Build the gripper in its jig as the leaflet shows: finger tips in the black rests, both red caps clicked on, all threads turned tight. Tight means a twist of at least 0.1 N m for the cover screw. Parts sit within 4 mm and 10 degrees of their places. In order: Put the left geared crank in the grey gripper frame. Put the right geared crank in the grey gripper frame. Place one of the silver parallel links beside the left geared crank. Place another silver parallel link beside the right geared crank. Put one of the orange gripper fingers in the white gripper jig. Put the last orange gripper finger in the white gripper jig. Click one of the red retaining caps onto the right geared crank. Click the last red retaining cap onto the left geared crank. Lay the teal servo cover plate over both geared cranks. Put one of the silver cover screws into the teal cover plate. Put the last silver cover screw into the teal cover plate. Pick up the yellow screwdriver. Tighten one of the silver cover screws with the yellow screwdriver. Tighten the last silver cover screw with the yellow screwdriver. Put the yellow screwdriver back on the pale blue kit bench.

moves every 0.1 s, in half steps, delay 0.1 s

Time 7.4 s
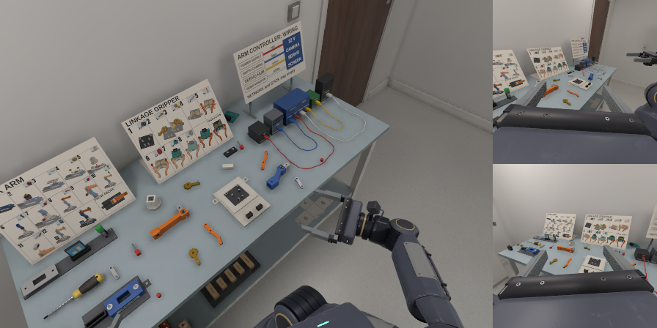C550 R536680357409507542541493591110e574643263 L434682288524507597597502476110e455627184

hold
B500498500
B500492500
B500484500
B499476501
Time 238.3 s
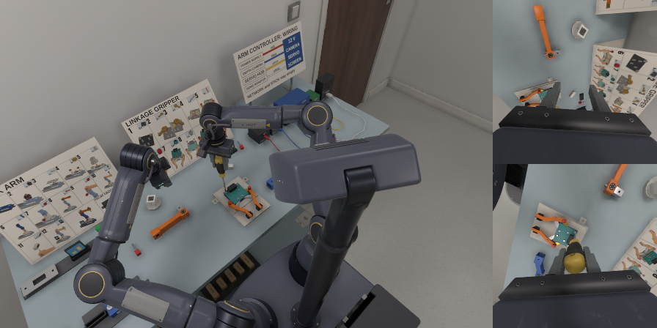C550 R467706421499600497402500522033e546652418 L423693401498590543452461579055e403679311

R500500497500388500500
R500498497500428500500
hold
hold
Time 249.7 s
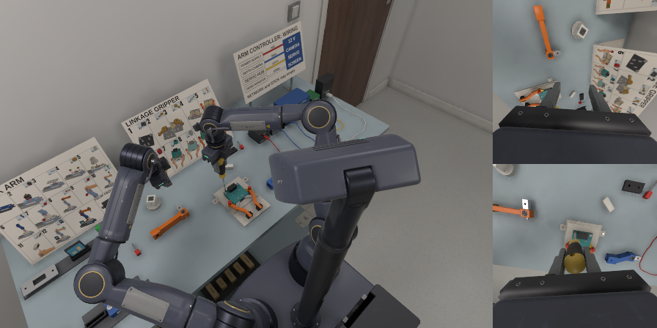C550 R467707420497600502548500587033e547641408 L423693401498590543452461579055e403679311

R501498499500380500500
R503498500500378500500
R501498499500378500500
R500500497499380501500
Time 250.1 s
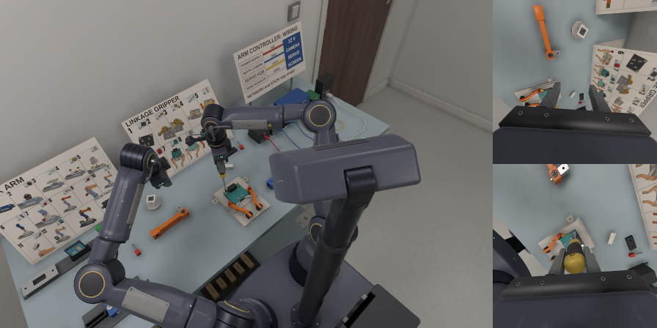C550 R467707421497600500464499593033e547646414 L423693401498590543452461579055e403679311

R501498499500380500500
R501498499500382500500
R501498499500380500500
R501500499500378500500
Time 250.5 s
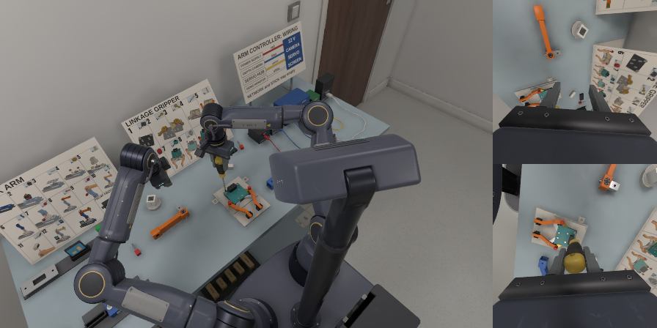C550 R467707420499600497406500533033e547652419 L423693401498590543452461579055e403679311

R501500499501388501500
R503498497500428500500
R503498497500474500500
hold
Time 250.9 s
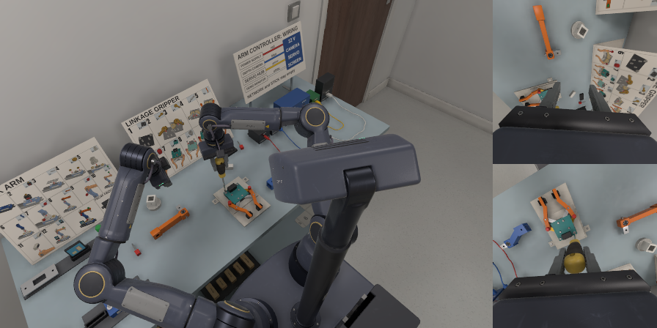C550 R467707421501600497408500461033e545657422 L423693401498590543452461579055e403679311

hold
R501506499
R501512499500508500500
R501510499500550500500
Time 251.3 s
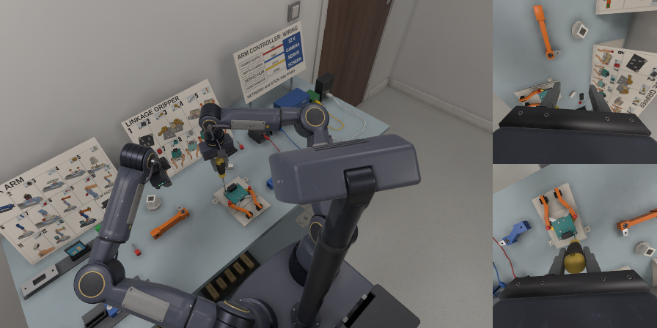C550 R467707420501600497409499459033e545657422 L423693401498590543452461579055e403679311

R500504500500594500500
R500502500500618500500
R501502499500622500500
R500502497501620501500
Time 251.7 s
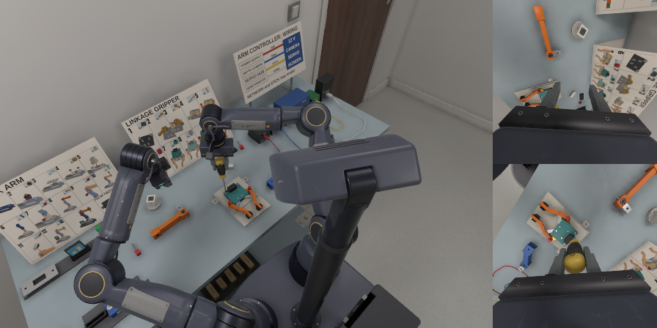C550 R467708421500600496401500514033e546654420 L423693401498590543452461579055e403679311

R500502497501622501500
R501502499500622500500
R501502499500622500500
R501502499501624499500
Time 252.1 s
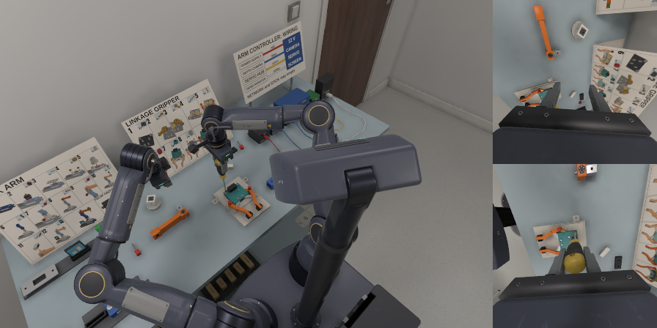C550 R467708421497600498446500584033e547648415 L423693401498590543452461579055e403679311

R500502497501626499500
R501502499501622499500
R501504499500622500500e492484483
R501504499500622500500
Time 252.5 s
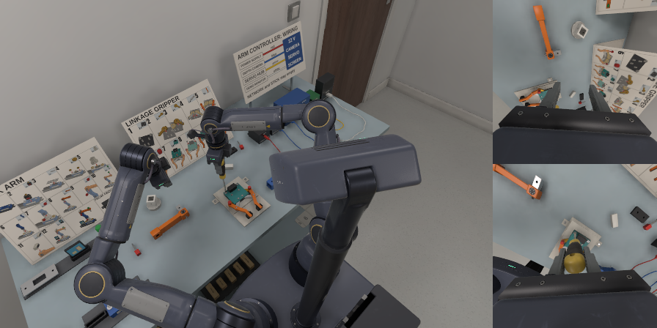C550 R467708420497600501531500595033e546642409 L423693401498590543452461579055e403679311

R501504499501622499500
R501504499501624499500
R501504499500624500500
R501504499500622500500
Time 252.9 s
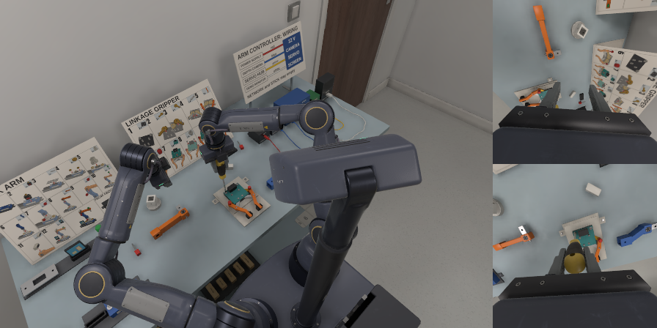C550 R467708420499600503593499536033e544639405 L423693401498590543452461579055e403679311

R501504499500622500500
R501504499500622500500
R501504499500622500500
R501504499500622500500
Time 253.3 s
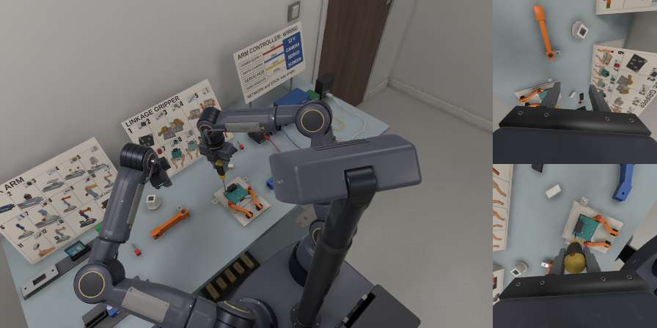C550 R467709421502600503588500452033e542636401 L423693401498590543452461579055e403679311

R500504497500616500500
R500504497500574500500
hold
R501504499499506501500
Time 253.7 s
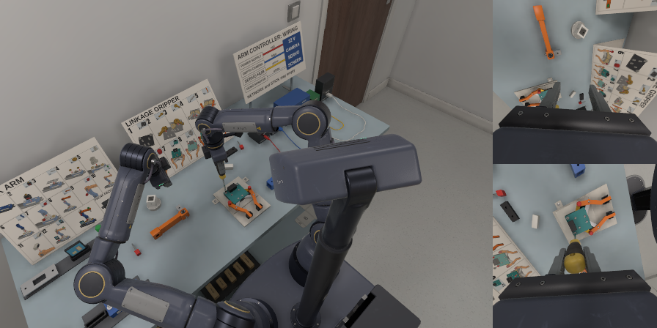C550 R467709421503600501532500405033e539635398 L423693401498590543452461579055e403679311

hold
R501502499
R500496497500494500500
R502490496499480501500
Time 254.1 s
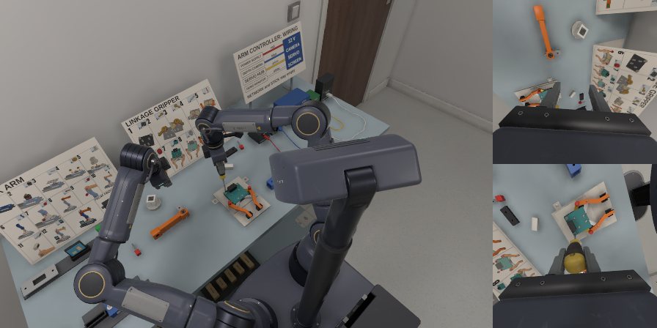C550 R467709421503600500529499404033e539635398 L423693401498590543452461579055e403679311

R503490497500442503500
R503494497500406503500
R501496499501384501500
R501498499500380500500
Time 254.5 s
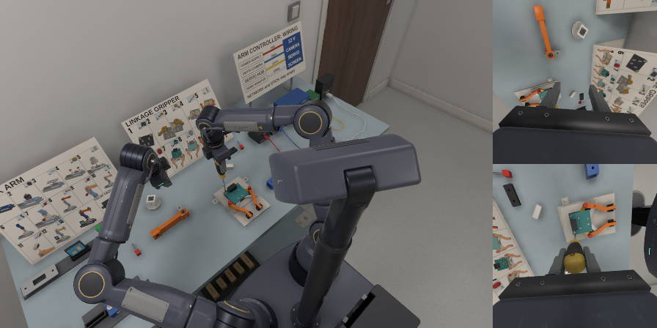C550 R467707420502600501563500422033e541635399 L423693401498590543452461579055e403679311

R501498499500378500500
R501498499501382501500
R503498500501380501500
R503498500501378501500
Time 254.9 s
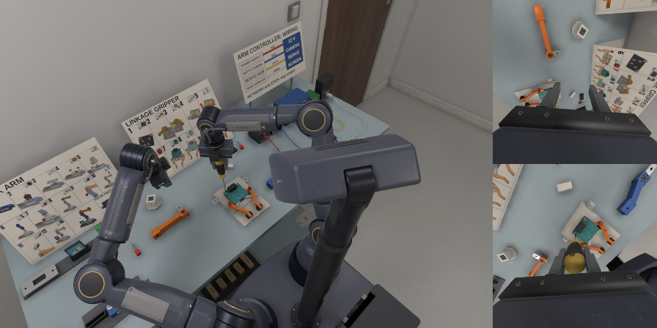C550 R467707420500600503600500498033e543637403 L423693401498590543452461579055e403679311

R501500499500380500500
R501500499500382500500
R501498499499380501500
R501498499499378501500e509528530
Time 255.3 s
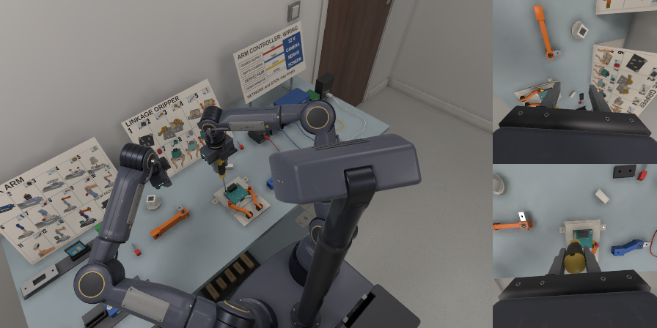C550 R467707421498600503566499575033e546640407 L423693401498590543452461579055e403679311

R501498499501378501500
R501498499501380501500
R500498497500382500500
R501498499500380500500
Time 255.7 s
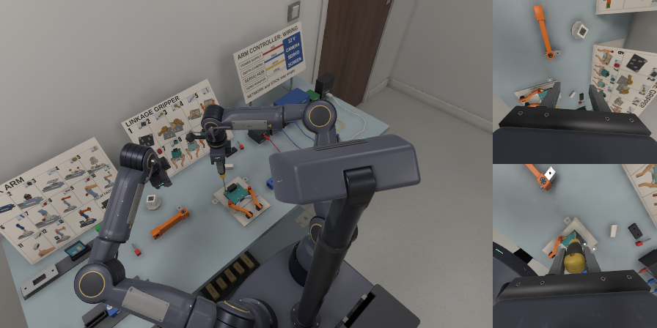C550 R467707421496600500485499599033e548645412 L423693401498590543452461579055e403679311

R501498499500380500500
R501498499500378500500
R501500499500382500500
R501500499499380501500
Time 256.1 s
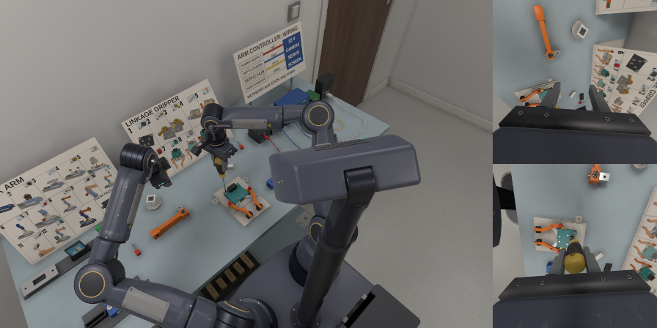C550 R467707421498600498415499552033e547651417 L423693401498590543452461579055e403679311

R501498499500378500500
R501498499500386500500
R502498496500426500500
hold
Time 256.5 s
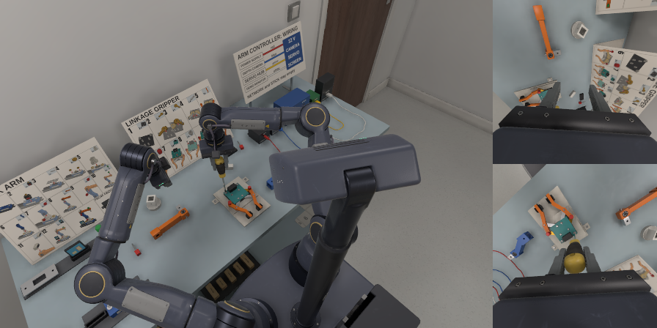C550 R467707421501600497404500471033e545657422 L423693401498590543452461579055e403679311

R501498499
R501498499501500501500
hold
R501498499
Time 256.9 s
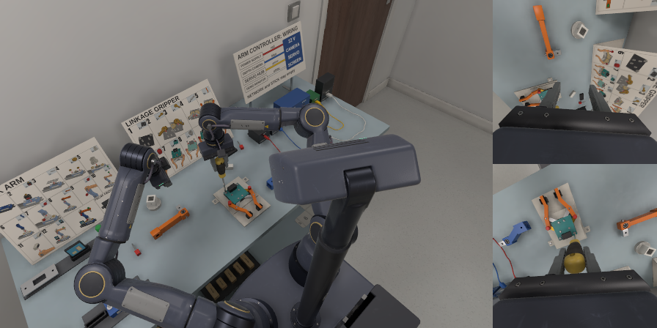C550 R467707421501600497409499459033e545657422 L423693401498590543452461579055e403679311

R501500499
R501506499
R504512499499508499500
R504508499499548499500
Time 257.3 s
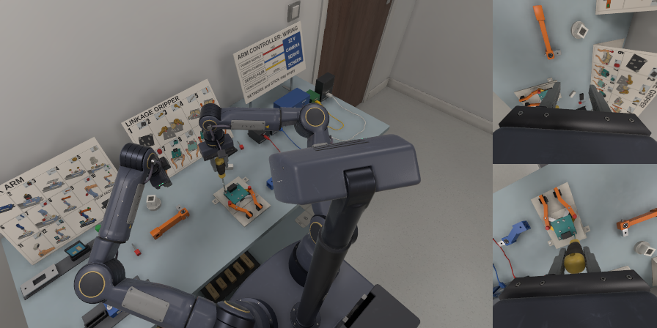C550 R467708421500600497409499459033e545657422 L423693401498590543452461579055e403679311

R503508497499594499500
R501508499500618497500
R503508497499622499500
R503510497499624499500
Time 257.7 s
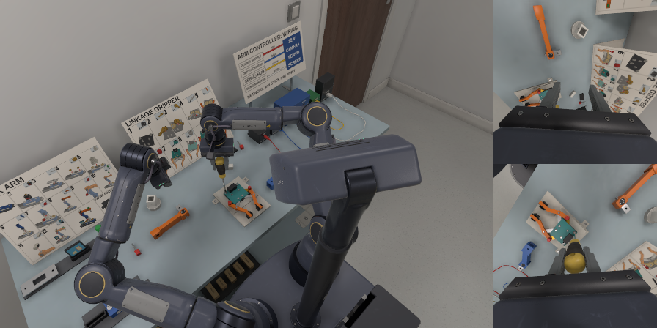C550 R467708421499600497401499512033e546654420 L423693401498590543452461579055e403679311

R503510497499626499500
R501510499499624499500
R501510499499624499500e498480483
R502510496499624499500e498482483
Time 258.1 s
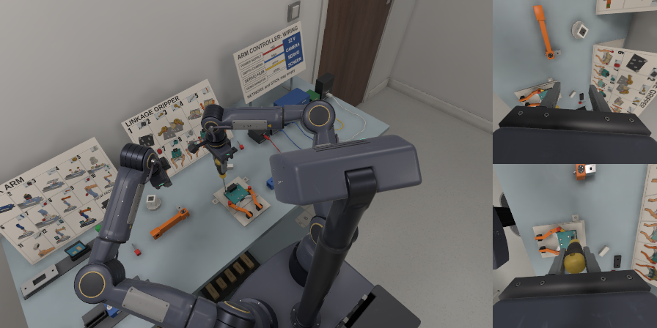C550 R467708421497600499447499585033e547647414 L423693401498590543452461579055e403679311

R502510496500622500500
R502510496500624500500
R501510499499616501500
R503504500500572500500
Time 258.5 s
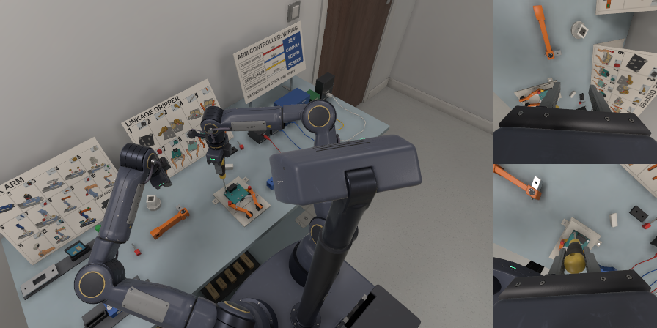C550 R467709420497600501533500594033e547643410 L423693401498590543452461579055e403679311

R501504499501530499500
hold
R503504500500502500500
hold
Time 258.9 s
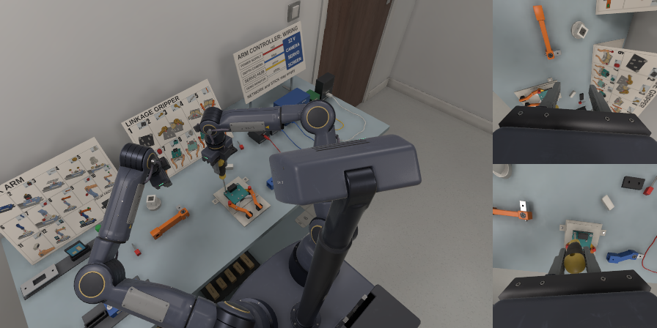C550 R467709420498600502561499579033e546641408 L423693401498590543452461579055e403679311

hold
R501504499500528500500
R501504499500552500500
R501504499500542500500
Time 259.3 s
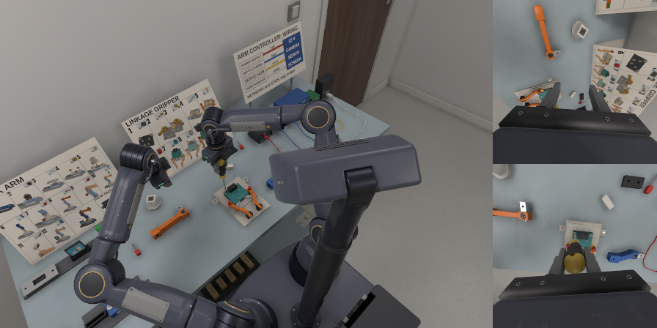C550 R467709421498600502565500576033e546641408 L423693401498590543452461579055e403679311

R501504499500518500500
hold
hold
R501502499500492500500
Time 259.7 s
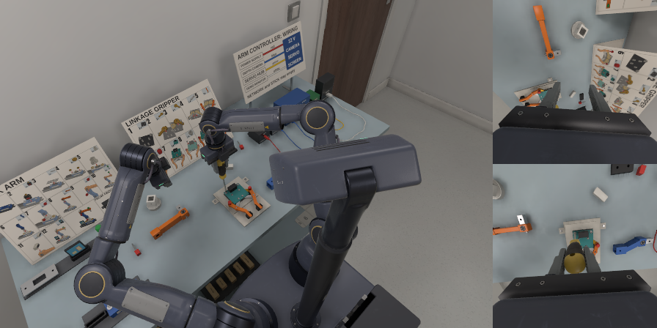C550 R467709421499600503578499563033e545640407 L423693401498590543452461579055e403679311

R501500499500482500500
R501494499500484500500
R503488497
hold
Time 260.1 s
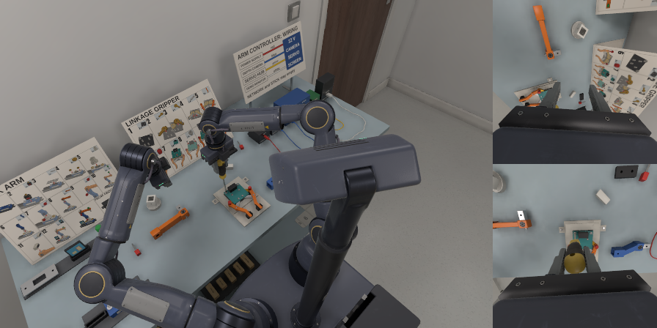C550 R467708421499600502572499569033e545640407 L423693401498590543452461579055e403679311

hold
hold
R500488500 L496474496503500503500e503494503
R499476499500498503500 L486452491503498506500
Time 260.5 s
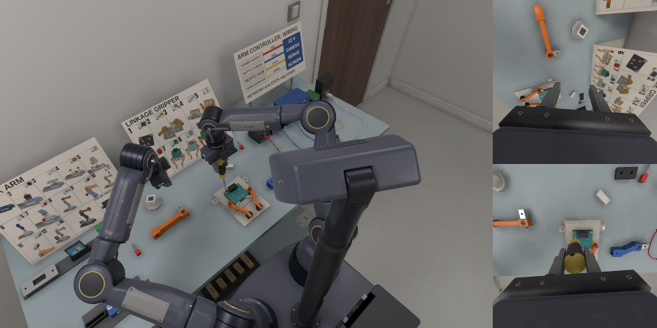C550 R468707421499600502572499570033e546640407 L423693401498590543452461579055e403679311

R483462491501486507500 L462446475504498510500
R466456485505472514500 L437452460505496511500
R443460474508456523500 L423470451504496513500
R427470470510442531500 L426484454504496513500e489504453
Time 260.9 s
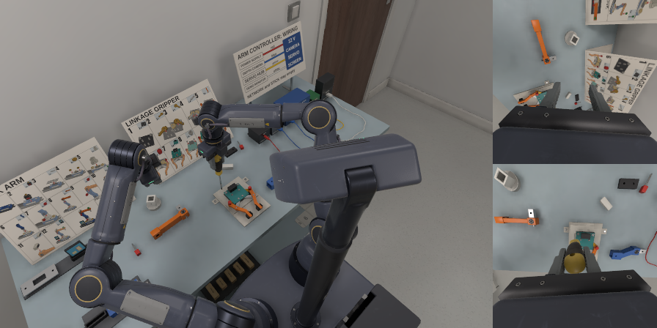C550 R464701419493600503564502576033e546639406 L415683397492589546454456577055e404674307

R416476467515434536500 L439494462504496510500
R416480467517436536500 L457498472503498506500
R415482462522436537500 L476498484
R415484462523436539500
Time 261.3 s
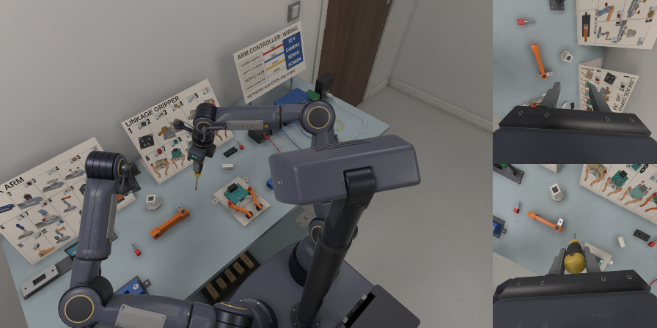C550 R447695413469595505525504597033e544641407 L402681389485587548455451575055e401675298

R415482462526438539500
R416482464527440540500
R418482462530444540500
R419482464530446540500
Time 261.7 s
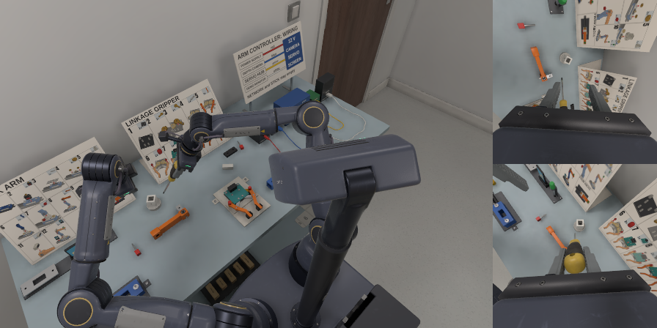C550 R429692405443582501481486597033e541645411 L401681388485587548455451575055e401675297

R426480465529452539500
R434482471527460535500
R447486476522472526500
R458490479514482517500
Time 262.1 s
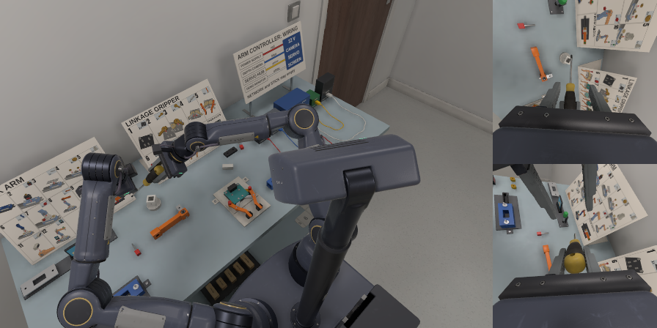C550 R412688398424565493457458580033e535652416 L401681388485587548455451575055e401675297

R478494488505492509500
R494496494501498504500
hold
hold
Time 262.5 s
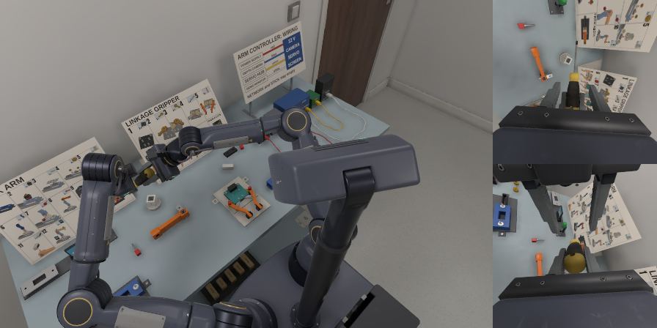C550 R406687396420559491454450573033e531655416 L401681388485587548455451575055e401675297

hold
hold
L498518510
L495538521
L494552528
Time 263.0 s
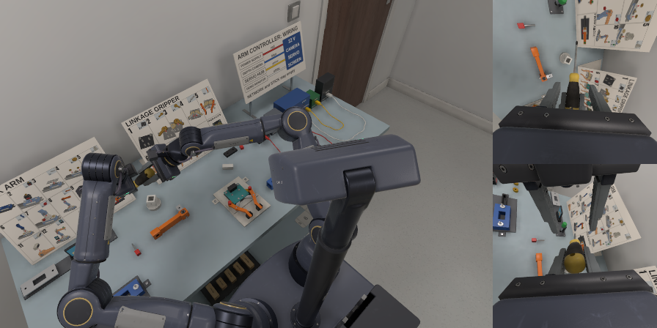C550 R407687396420559491454449573033e531655416 L401682389485587548455451575055e401676297

L494550528
L495542524
L497530517e495524513
L500516508
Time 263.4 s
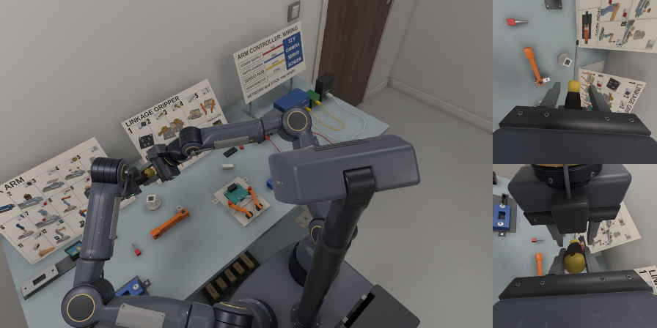C550 R406687396420559491454450573033e531655416 L399693395485587548455451575055e400681299

hold
hold
L501498499501500501460
L501498499501500501460
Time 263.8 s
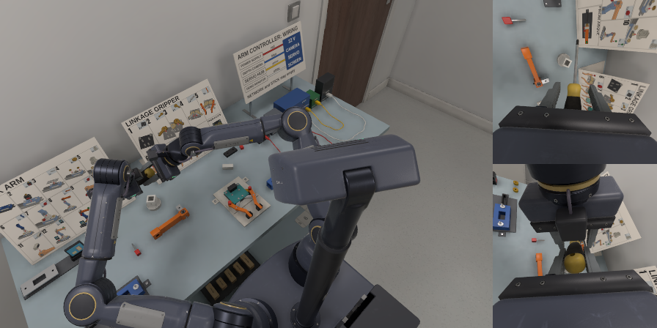C550 R407687396420559491454450573033e531655416 L398695396485587548455451575055e399683300

L501498499500500500460
hold
L503498500500500500460
L503498500500500500469
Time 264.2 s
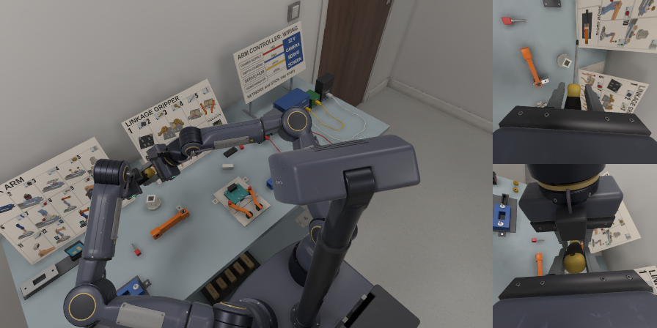C550 R407687396420559491454450573033e531655416 L398695396485586548455451575031e399683300

R503500497
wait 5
R503500497500498500522
hold
hold
hold
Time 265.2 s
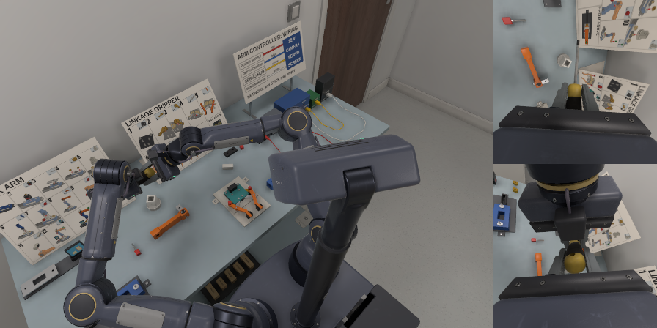C550 R406687396420559491455449573033e531655417 L398695396485586548455451575026e399683300

hold
hold
L503498497
hold
R511492500
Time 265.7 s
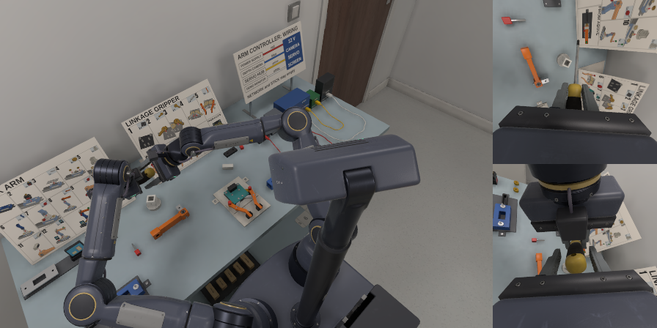C550 R407687396420559490454449573055e531655417 L398695396485586548455451575026e399683300

R525480501
R540470504
R548464504
R548466504 L495504489497498503500
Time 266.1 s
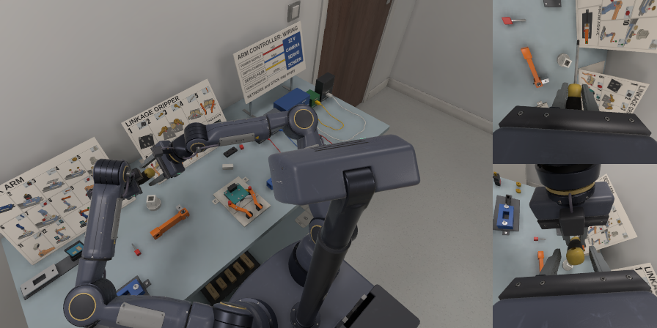C550 R412683396420559491454449573055e535653417 L398695396485586548455451575026e399683300

R542470504 L480516473494494506500
R530480502 L465530451488490508500
L452542435481486509500
R504496499 L445550425477486511500e495506460
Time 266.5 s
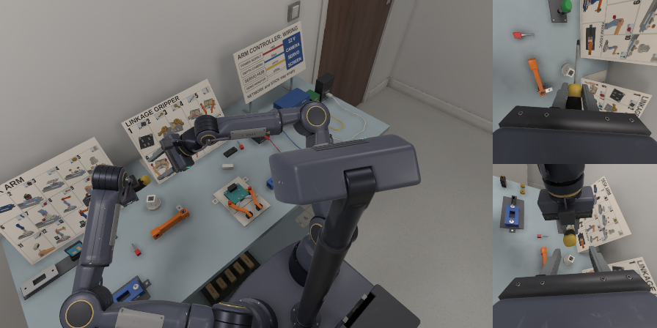C550 R419678397420559490454449573055e543651417 L393700389479588542454453575026e399683296

L441554418476486512500e495510457
L439556415474486513500e497508456
L439554415473484512500e500502459
L441552415473486512500e501502463
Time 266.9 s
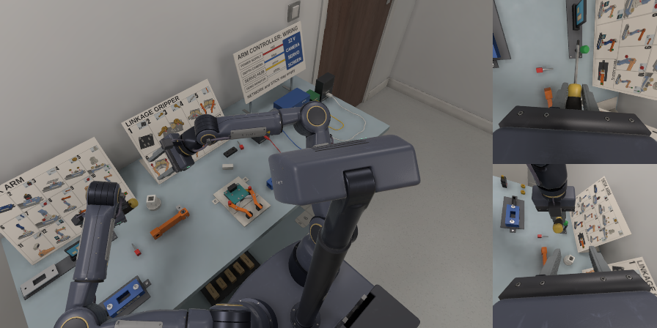C550 R419678397420559490454449573055e544651417 L380712372468592523449463578026e398684286

L440552414471488511500e501504466
L441552415473488509500e501506469
L441552415472488508500e501506475
L443550416472488508500e501508480
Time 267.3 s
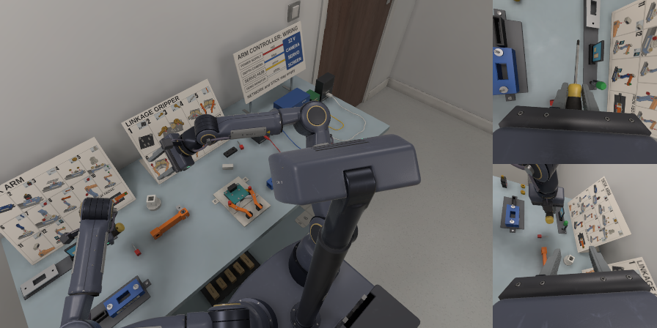C550 R419678397420559490454449573055e544650417 L367723354460592501444475579026e398685278

L443550416472490508500e500510483
L443552416470490506500
L444552418470490506500
L450554424472492505500
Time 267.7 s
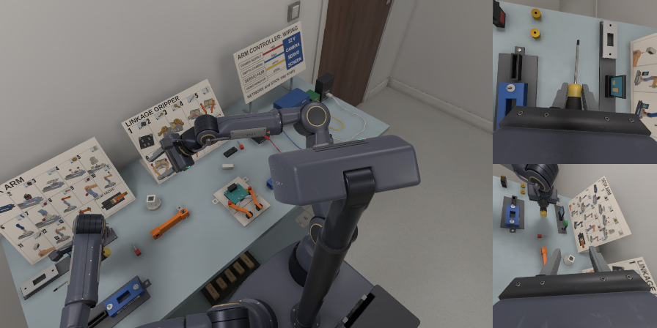C550 R419678397420559490454449573055e544651417 L354735337457588478439489578026e398687274

L461554438476494504500
L471552455484496504500
L484546474493498501500
L495534489e496528498
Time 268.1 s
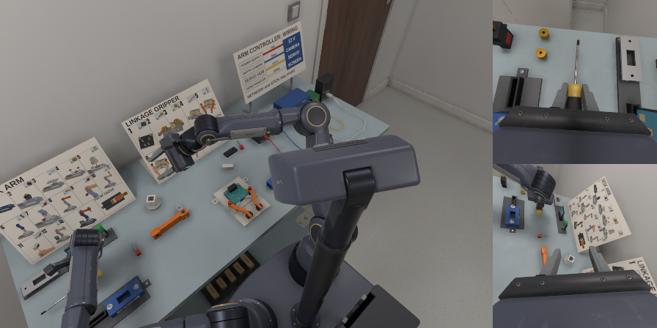C550 R419678397420559490454449573055e544651417 L346746325456582464436499577026e398690273

Le497520500
L503500500
hold
hold
hold
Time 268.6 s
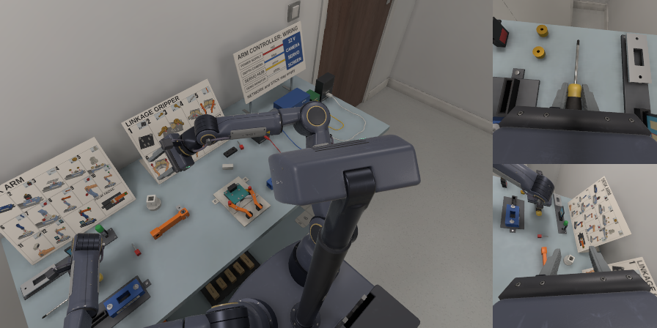C550 R419678397420559490454449573055e544650417 L345750324456582464436500577026e397694272

hold
L504496502
hold
R504498502
L503496500
hold
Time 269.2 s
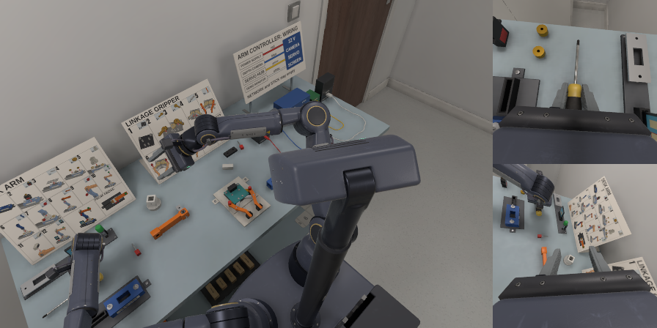C550 R419678397420559490454449573055e544651417 L345750324456582464436500577026e397694272

L503498500
L503504500
L503510500
L501510499
L501508499
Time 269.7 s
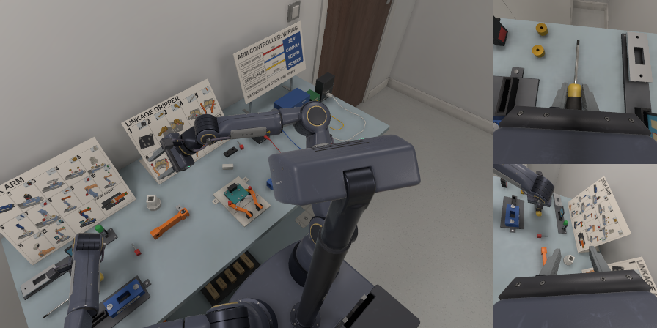C550 R419678397420559490454449573055e544651417 L345751324456582464436500577026e397694272

hold
hold
hold
L503498500500500500522
hold
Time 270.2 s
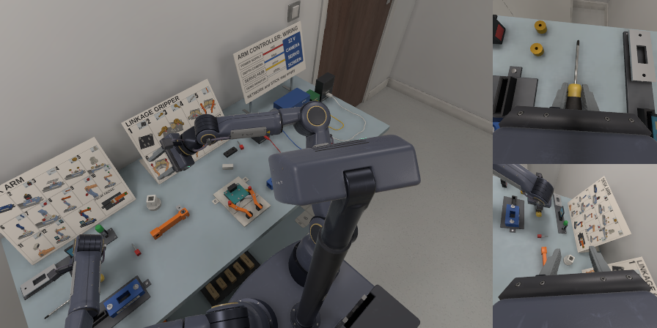C550 R419678397420559490454449573055e544651417 L345752324456582464436500577026e397695272

hold
hold
hold
hold
